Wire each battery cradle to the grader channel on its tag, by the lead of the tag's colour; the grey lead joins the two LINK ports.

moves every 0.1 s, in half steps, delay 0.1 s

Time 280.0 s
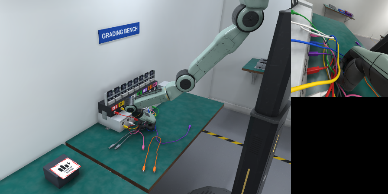C526 R504714569492598519596503527000t522547626i526562628m508553587r487549578e554616535

Rt505526483i505476482m500500496r500500497
Rt505524484i505477483m500500496r500500497
Rt505525483i505476482m500500496r500500497
Rt505526483i506475481m500500496r500501497
Rm500500496r500501497
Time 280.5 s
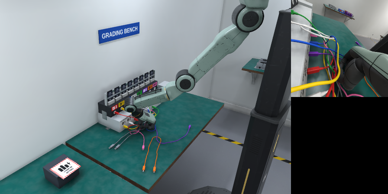C526 R504714569492598519596503527000t522550627i526561629m508553581r487549572e554616535

R500502500500500497500i506475480r500501497
R500504500501500494500m500501498r500501497
R502504499502500493500t506527481m500501498
R502504499502500493500r500502499
R500506500501500494500
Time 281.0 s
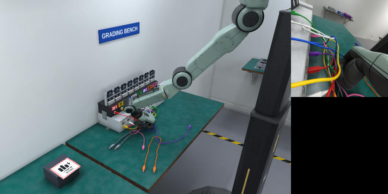C526 R504714570496598520596499527000t522550627i526561630m508554576r487551568e549612535

R504504499501500494500e442442506
R510504497501500494500t506526482e468468501
R518506497500500493500e510512497
R525506496501500494500e544546492
R534506495
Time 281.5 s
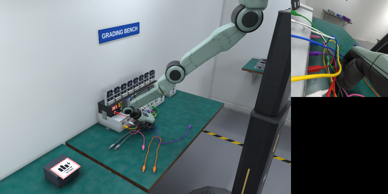C526 R505714569500598521596494527000t522549627i526560630m508554576r487552568e540604536

R536506495
R528502497i506475479
R519500498i506476480
R510500500t503516490i503486489m500500502r500498503
R503498500t502498498i500504498m500501508r500499506
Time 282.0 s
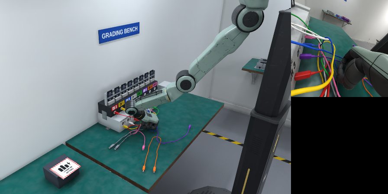C526 R511714569501598521596493527000t522549627i526560630m508554576r487552568e554616534

Rt501488502i498514501m500501510r500497509
Ri498516501m500500507r500498508
Rt500491502i498512502m500500504r500499506
Rt499494501i499503501m500498504
Rr500500501
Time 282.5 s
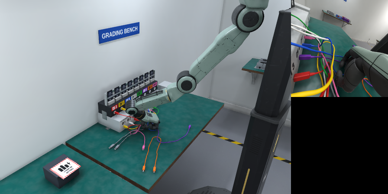C526 R511714569501598521596493527007t522539628i524577630m508554587r487549579e555617534

Rt500496501i500499500
hold
Rt500496502
hold
R499498498
R495492496498500501500i500499499
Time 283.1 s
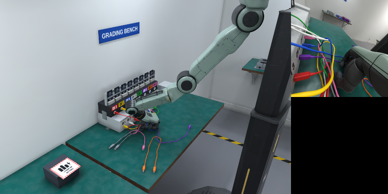C526 R511714569501598521596493527008t522537628i523576631m508552589r487549580e555617534

R491486492498502504500t501503499i501496498m500500499r500500498
R486484488499504506500t501508496i501493497m500500496r500500496
R481488484t500501500i500501501m499500501r500500501
R478492484498502504500t499498501r500500502
R478496484498502507500
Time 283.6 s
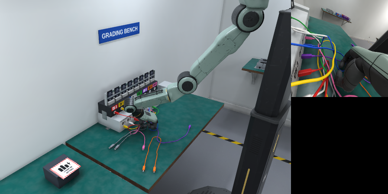C526 R507710565498598521597497526004t523539628i524573630m508552588r487548579e556618533

R482498486
R487498490500502503500
hold
hold
hold
R491504502500502497500
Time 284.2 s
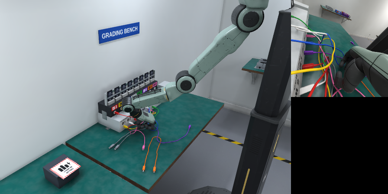C526 R503710563495598520597500524007t522537628i524575631m507552590r487549580e554616532

R485508504502504496500
R487508502
R496508501500502497500t501499501
hold
R503498500e482480503
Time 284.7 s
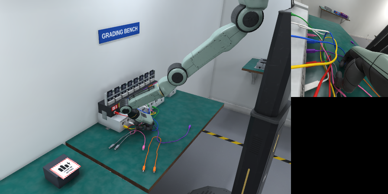C526 R501712563498598521598498522007t522537629i524575631m507552590r487549580e540604533

hold
Rt499500500
hold
R498504501498498501500t499500499e519522498
R499504506497494502500
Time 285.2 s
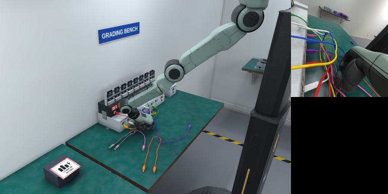C526 R502712563498598521598497522007t522537629i524575631m507552590r487549580e538601534

R505502506498492504500
R508502507498492504500
R506504508498494504500
R502504509498494504500
R505508514
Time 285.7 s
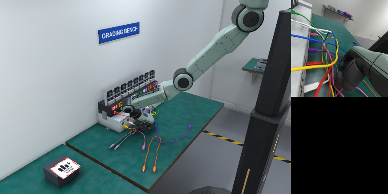C526 R502713565494598518596501528008t522537628i524575631m507552590r487549580e551614533

R509510518
R509512516t501501501
R507512510
R506510505
R509512506
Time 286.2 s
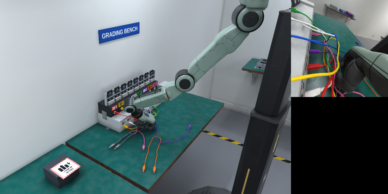C526 R503715568492598517596503529008t521536629i524575630m507552590r487549580e553615535

hold
Rt502502500
Ri499502501
Rt502503501
Rt502503501
hold
R510510503501496494500i499503502
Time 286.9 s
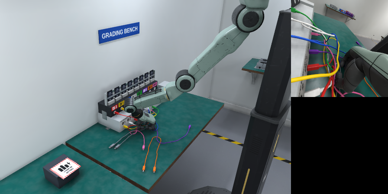C526 R504715568492598518596503529008t522536628i524574630m507552590r487549580e553616535

R511506502503492490500t503504501
R516508498
R520510497i499503501
R523510498i499502500
R522512499t499502500i500499500
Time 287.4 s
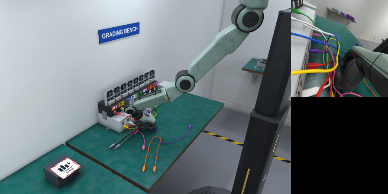C526 R505715568494598519594499533009t525536629i523576631m507552590r487549580e554616534

Rt497500500i500495500
R513512500499500496500i501495500
Rt497501500i501494500
R509512498i501494500
Rt497501500i500494500
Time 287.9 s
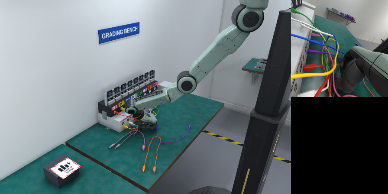C526 R506715568495598518594499533008t525534629i524572631m507552590r487549580e555617534

Ri500494500
Ri501494500
Ri501494499
Ri501494499
Ri500494499
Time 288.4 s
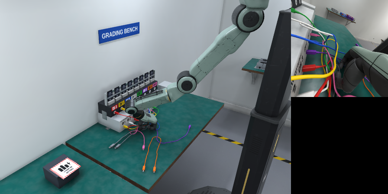C526 R507715568495598519595499533005t525535629i525565631m507552590r487549580e555617534

Rt498511496i501490494m500501498r500500499
Rt500522490i504481487m501500496r500500496
Rt502531483i506475479
Rt502529484i505478483m500500496r500500496
Rt502528485i505478484m500500496r500500497
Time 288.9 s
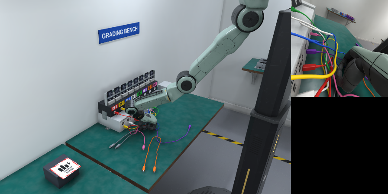C526 R506715568495598518595498533000t525541626i526557626m508552586r487549576e555617534

Rt502528485m500500496r500500497
Rt502529484i505477482m500500496r500501497
Rt503529483i506477481m500500496r500501497
Rm500500496r500501497
R512498496500498500500t503529482m500501497r500501497
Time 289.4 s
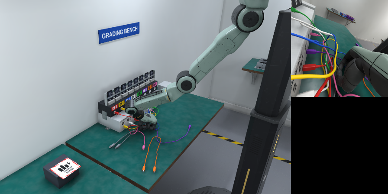C526 R506715568495598518595498533000t524542627i526558628m508552579r487550571e555617534

R517486492
R523476490500496500500m500502498r499501498
R527472490500496503500t503529482m500501499
R539478486500494503500r500501499
R546484485i506476480
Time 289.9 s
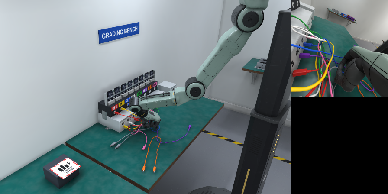C526 R512710566493598518594500535000t524543628i526558629m508554576r486551567e567624532

R552490489498494501500
R555494494500494503500
R557496500501494502500
R555498507498494501500
R549500509498496501500
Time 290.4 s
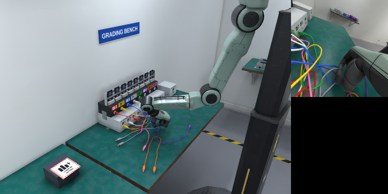C526 R527707564491598517591502541000t524543628i526558629m508554576r486552567e587633529

R544502509501496502500
R539502509501496502500
R530502507
R518500504500498500500
R506500501t503528483i506477481
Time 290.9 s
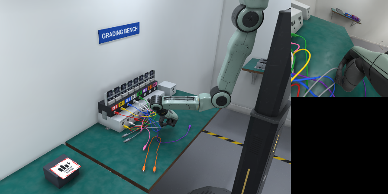C526 R537707566489598516590503544000t524543628i526558629m508554576r486552567e601636528

Rt502525486i505480484m500500499r500501499
Rt501521489i504483488m500501497r500501498
Rt501517491i503486490
R501500502t501514493i503488492m500500499
R513500510500496500500m500499501r500500501
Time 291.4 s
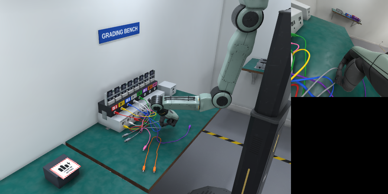C526 R537707566489598516590503544000t524543628i526558629m508555573r486552565e602636528

R525502524500490500500m500499502
R538502534500486500500
R543500541500484500500t501518491i503485490
R549502546500482500500t502521488i504483487m500500501r500499501
R553502551501480502500t502524486i505481485
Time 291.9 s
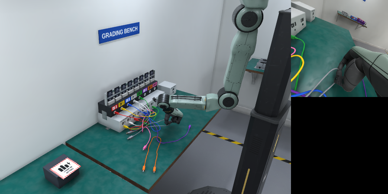C526 R546708574487598513584504554000t524543629i526558629m508554575r486552567e611636527

R552502553501478502500t503526484i505479482
R549502553503478500500t503529482i506476480
R547504550503480500500t503530481i506475479
R543502548503482500500
R537502540502484499500
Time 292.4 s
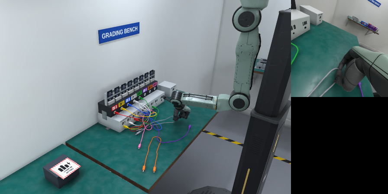C526 R560709588484598510571504570000t524543629i526559629m508554576r486552567e625636522

R529502533502488499500
R517502520503492500500
hold
Rt503528481i506476479
Rt502524485i505479483m500501499r500501499
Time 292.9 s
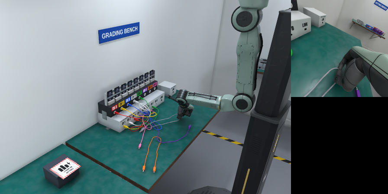C526 R565709594483598509565504576000t524544629i526559629m508554576r486552567e629635517

R501500502t502521488i504482487m500501497r500501498
R506500511t501517491i503485490
R508500521499500498500t501514492i503488491m500500499
R511500529498500497500m500500501r500500501
R513500535496500495500t501515492m500499502
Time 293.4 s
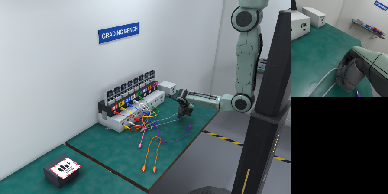C526 R566709597484598509565503576000t523543629i526559629m508555573r486552566e628635517

R517500540496500495500i503487492
R518500541496500495500
R519500543496502495500m500500501
R519500543498502494500t502518490i504485489r500499501
R520500540498500494500t501517491i503486491
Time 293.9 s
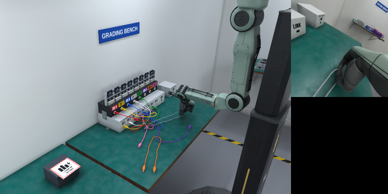C526 R571709609489599505566504575000t523543629i526559629m508554575r486552567e622636520

R517500537496500495500t501515492i503487492
R515500531496500495500
R512500526
R506500515
R504500505
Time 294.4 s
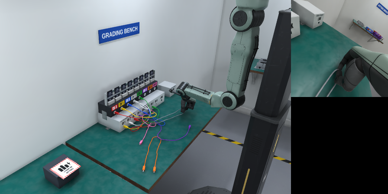C526 R575709617492600502565504576000t523543629i526559629m508554575r486552567e617636524

hold
hold
R506498508500498500500
R512496516
R518492521501496502500
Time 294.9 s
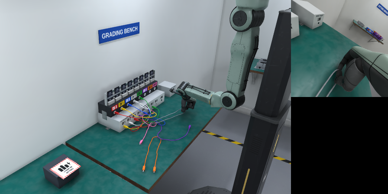C526 R576709619492600502565503576000t523543629i526559629m508554575r486552568e616636524

R522490526501494502500
R524490529501496502500
R525490531503496500500
R524490529503494500500
R523490528501494502500t502517491i503486491
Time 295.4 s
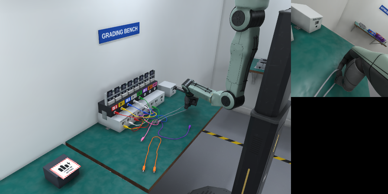C526 R583707626491600503561503579000t523543629i526559629m508554575r486552568e616637524

R521492524501496502500
R514494519t502515492i503488492
R508496511
hold
hold
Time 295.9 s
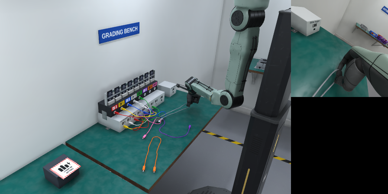C526 R587705631490599503559503581000t523542629i526558629m508554575r486552568e615637525

hold
hold
R508498507501498502500
R514496515501494502500
R518494521500494500500
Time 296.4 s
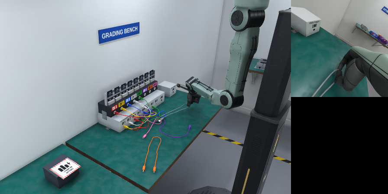C526 R588705632490599503558503581000t523542629i526558629m508554575r486552568e615637525

R521492524500494500500
R524494525500494500500
R524494525500494500500
R521494522500494500500t502518490i504485490
R518494517502496499500t502515492i503488492
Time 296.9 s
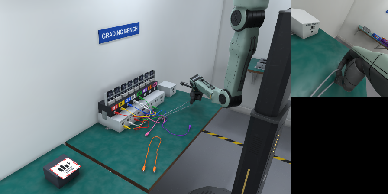C526 R593703639489599502553504585000t523543629i526558629m508554575r486552568e614637528

R510496510502498499500
hold
hold
hold
hold
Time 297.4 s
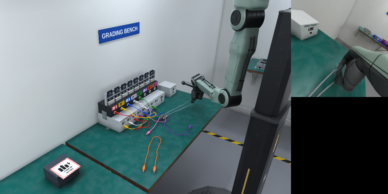C526 R595702640490599503551503586000t523543629i526558629m508554575r486552568e614636528

R505492504500498500500
R510484507
R514478512498496501500
R515472514498494501500
R518470514500494500500t502518490i504485490
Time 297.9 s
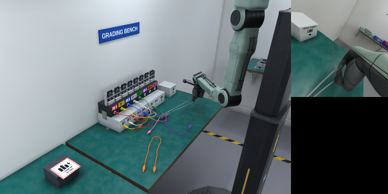C526 R597699642489599502549503587000t523542629i526558629m508554575r486552568e614636529

R519470516500496500500t502515492i503488492
R519470516500496500500
R518472514500494500500t502518490i504485490
R516476511t502521488i504483487
R512480509500496500500t503524486i505481485
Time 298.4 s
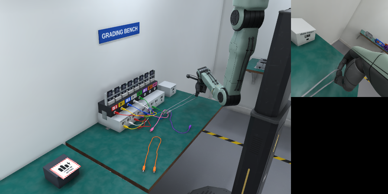C526 R602691646489599502545503589000t523543629i526558629m508554575r486552568e614636531

R506488505t502520489i504484488m500500499r500501499
Rt501518490i503485489
Rt501514492i503488492
hold
Rm500500501
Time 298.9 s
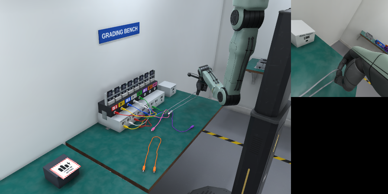C526 R603689647490599502543503590000t523543629i526558629m508554575r486552567e614636532

Rt501515492
Rr500499501
hold
hold
hold
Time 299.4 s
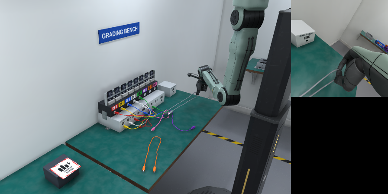C526 R603689647490599502543503590000t523543629i526558629m508554575r486552567e614636532

hold
hold
R520492503
R539486506
R536488505
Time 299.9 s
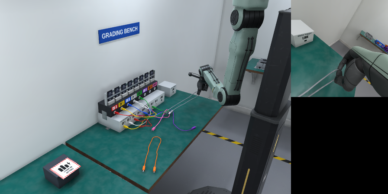C526 R606688647490599501543503590000t523543629i526558629m508554575r486552568e614636532

R525492504
R513496500
R503498500
hold
hold
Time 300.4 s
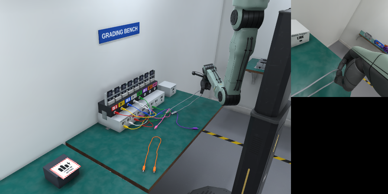C526 R611686648489599501543503590000t523543629i526558629m508554575r486552568e614636532

hold
hold
hold
R516496501
R531492502
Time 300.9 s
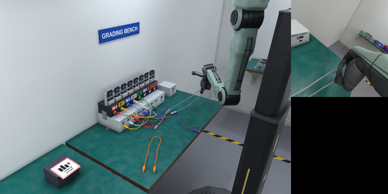C526 R611686648490599501543503590000t523543629i526558629m508554575r486552568e614636532

R530492503
R518496501t501516491i503486490
R510498500
hold
Rt502519489i504484488
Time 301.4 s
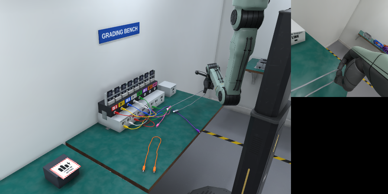C526 R616685648489599501543503590000t523543629i526558629m508554575r486552568e615636532

Rt502522487i504482486
Rt503525485i505480484
Rt504527482i506477481
Rt503526483i505478482
Rt502522486i504481485m500500499r500501499
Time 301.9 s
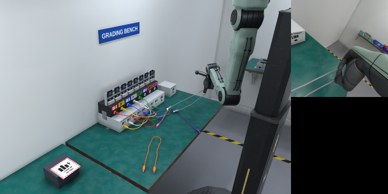C526 R616685648490599501543503590000t523544629i526558629m508554575r486552568e615636532

Rt503524485i505480484
Rt503527482i505478481m499500500
Rt504529480i506476479m500500501
Rt504527482i506477481
Ri506477480
